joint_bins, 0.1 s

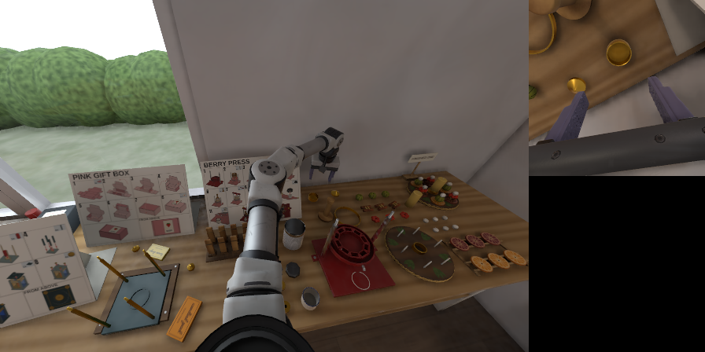R joints 4 95 97 53 87 80 141, 858 -348 149, 15 -5 -99, 31 95 0, 76. Torso joints 671. Base. Head -7 39. Camera 255 -10 674, 77 -9 -63, -12 -99 0

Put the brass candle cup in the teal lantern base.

128 125 130 128 130 125 128 176 128 128 128 128 128 128
